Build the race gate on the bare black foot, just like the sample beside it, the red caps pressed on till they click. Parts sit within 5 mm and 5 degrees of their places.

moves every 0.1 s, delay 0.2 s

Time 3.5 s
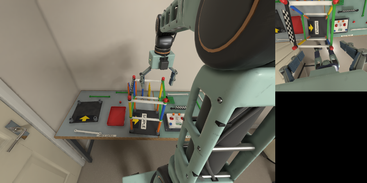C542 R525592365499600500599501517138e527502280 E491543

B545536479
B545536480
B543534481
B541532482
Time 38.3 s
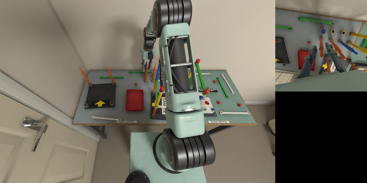C557 R517660410499600500592501539038e523538339 E500557

R500500500500500500470
hold
hold
hold
hold
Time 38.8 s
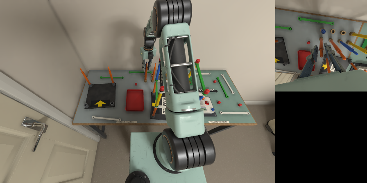C557 R517660410499600500592501539016e523538339 E500557

hold
hold
hold
hold
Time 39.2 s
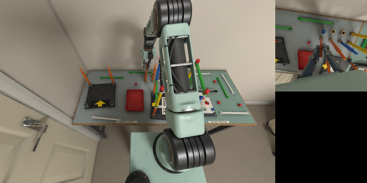C557 R517660410499600500592501539014e523538339 E500557

hold
R500490500
R500481500
R500476499
R497477497
R488475489
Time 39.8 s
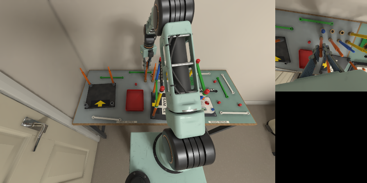C557 R517653410499600500592501539014e524535336 E500557

R478473479
R470475472
R465481469
R463487468
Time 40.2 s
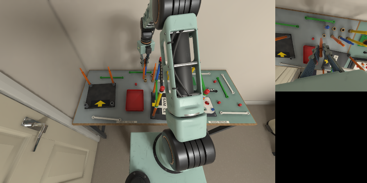C557 R509642402499600501592501539014e520525328 E500557

R463491468
R462494468
R462496467
R462497467
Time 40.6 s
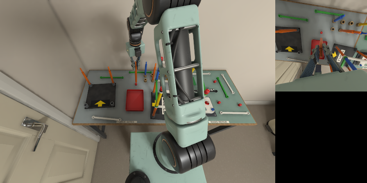C557 R492637387499600500592500539014e514518318 E500557

R462498466
R462499466
R462500466e483495482
R463502466
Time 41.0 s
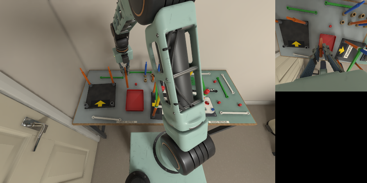C557 R476637372500600500592500539014e508514310 E500557

R463503466
R464507466
R465510467
R472515474
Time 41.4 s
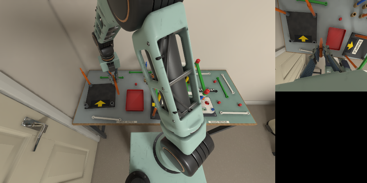C557 R460638358500600500592500539014e501513303 E500557

R480518481
R489517490
R496514496
R499509499
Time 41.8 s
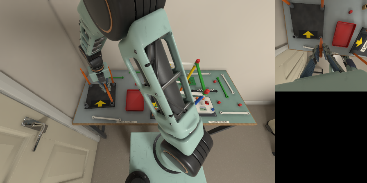C557 R451645349500600500592500539014e495515302 E500557

R500506500
hold
R501501501
hold
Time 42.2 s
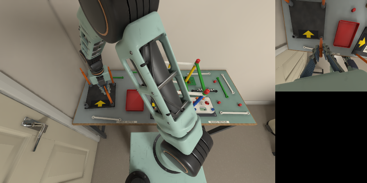C557 R450648349499600500592501539014e494517303 E500557

R500500500
hold
hold
hold
R500502500
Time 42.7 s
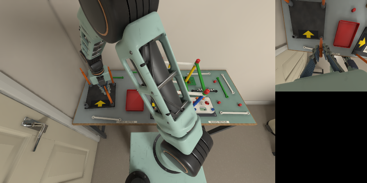C557 R450648349499600500592501539014e494517303 E500557

R500504501
R500505501
R500505500
R500505500
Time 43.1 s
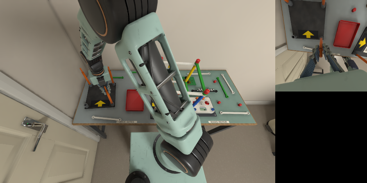C557 R450650349500600500592501539014e493518304 E500557

R500506500
R500506500
R500506500
R500505500
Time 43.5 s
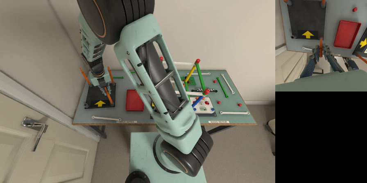C557 R450652349500600500592501539014e492519305 E500557

R500505500
R500505500
R500505500
R500506500
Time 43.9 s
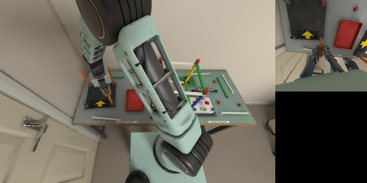C557 R450655349500600500592501539014e491520306 E500557

R500506500
R500505500
R500505500
hold
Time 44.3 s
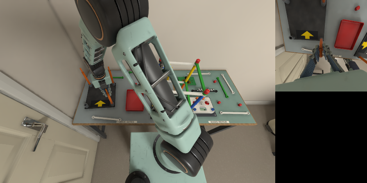C557 R450657349500600500592501539014e490521307 E500557

hold
R500501500500500500523
hold
hold
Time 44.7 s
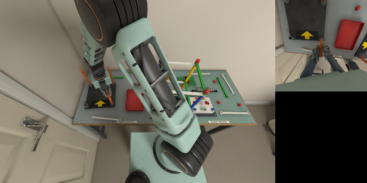C557 R450658349500600500592501539015e490521307 E500557

hold
hold
hold
R500498500
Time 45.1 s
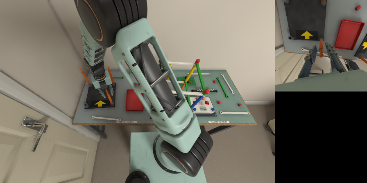C557 R450658349500600500592501539038e490521307 E500557

R500490500
R501479500
R501465501
R503455504
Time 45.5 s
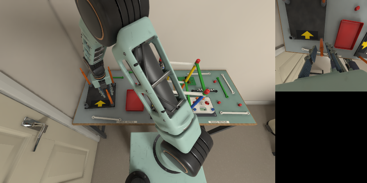C557 R451653349499600500592501539038e492519305 E500557

R507451510
R514454516
R524467524
R534481531
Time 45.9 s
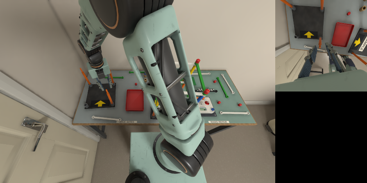C557 R454633353499600500592501539038e500511299 E500557

R539490534
R543493533
R543494531
R544494530
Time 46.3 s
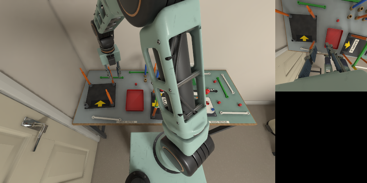C557 R470627367499600500592501539038e508510303 E500557

R545495530
R545495530
R544495529
R544496529
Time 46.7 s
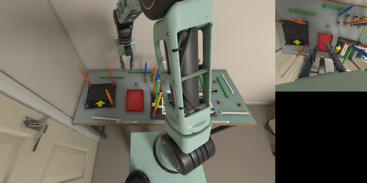C557 R489625380499600499592501539038e515511308 E500557

R545498529
R545500529
R545503529
R545506529
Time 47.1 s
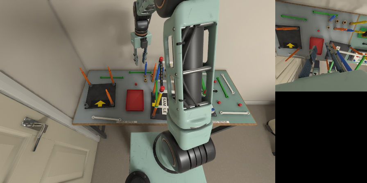C557 R509623393499600499592501539038e521514315 E500557

R544511529
R541516527
R532521521
R522523515e504517517
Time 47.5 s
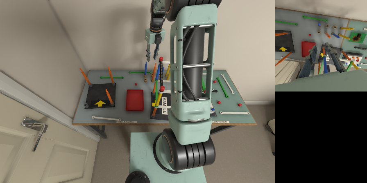C557 R528628405499600499592501539038e528522326 E500557

R511520509e500512512
R504516504
R501510501
R500505500
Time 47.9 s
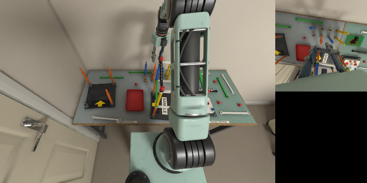C557 R534637410499600500592501539038e530528331 E500557

hold
R500501499
hold
hold
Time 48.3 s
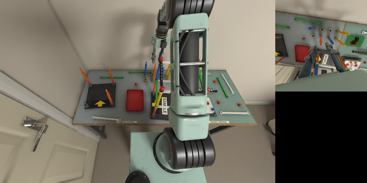C557 R534638410499600500592501539038e530528332 E500557

R500505500
R499512500
R499521500
R499528500
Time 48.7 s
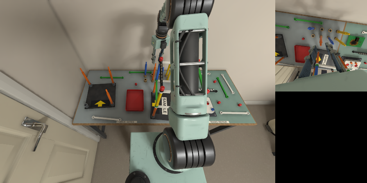C557 R534641410499600500592501539038e530529333 E500557

R500533499
R500533500
R500526500
R500517500
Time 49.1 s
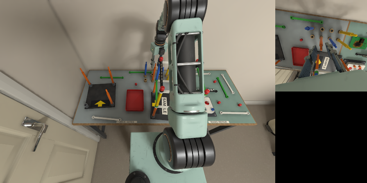C557 R534654409499600500592501539038e530535337 E500557

R500509500
R500506500
hold
hold
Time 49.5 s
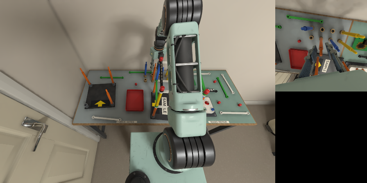C557 R534659410499600500592501539038e530538339 E500557

hold
R499500500500500500470
hold
R500500500
hold
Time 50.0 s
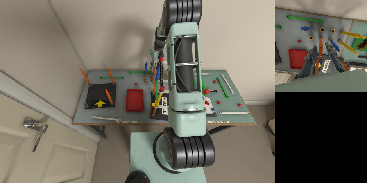C557 R534660409499600500592501539033e530538339 E500557

hold
hold
hold
hold
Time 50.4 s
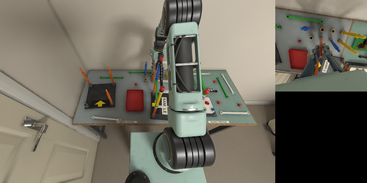C557 R534660409499600500592501539015e530538339 E500557

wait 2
R500489500
R500479500
R499474499
R495474499
